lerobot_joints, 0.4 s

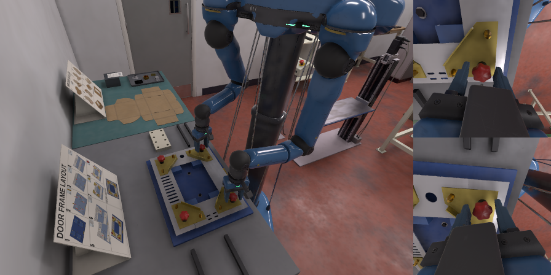R joints 4 -44 134 0 -90 102, 173 -221 70, 0 0 -100, -96 26 0, 50. L joints -28 -8 112 0 -104 -104, 346 72 70, 0 0 -100, -74 68 0, 50. Torso joints 804. Base. Camera 874 281 861, -64 -43 -64, -58 81 3
{"right_j1.pos": 3.8, "right_j2.pos": -43.8, "right_j3.pos": 133.8, "right_j4.pos": 0.1, "right_j5.pos": -89.9, "right_j6.pos": 101.6, "right_grip.pos": 54, "left_j1.pos": -28.4, "left_j2.pos": -8.2, "left_j3.pos": 111.9, "left_j4.pos": -0.1, "left_j5.pos": -103.9, "left_j6.pos": -104.3, "left_grip.pos": 53, "t1.pos": 803.7, "forward.pos": 0.0, "left.pos": 0.0, "turn_left.pos": 0.0}

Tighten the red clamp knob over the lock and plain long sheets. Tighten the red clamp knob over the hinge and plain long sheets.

{"right_j1.pos": 3.5, "right_j2.pos": -43.6, "right_j3.pos": 139.2, "right_j4.pos": 0.1, "right_j5.pos": -95.5, "right_j6.pos": 102.0, "right_grip.pos": 54, "left_j1.pos": -28.6, "left_j2.pos": -8.5, "left_j3.pos": 119.7, "left_j4.pos": -0.2, "left_j5.pos": -110.7, "left_j6.pos": -104.2, "left_grip.pos": 53, "t1.pos": 803.7, "forward.pos": 0.0, "left.pos": 0.0, "turn_left.pos": 0.0}
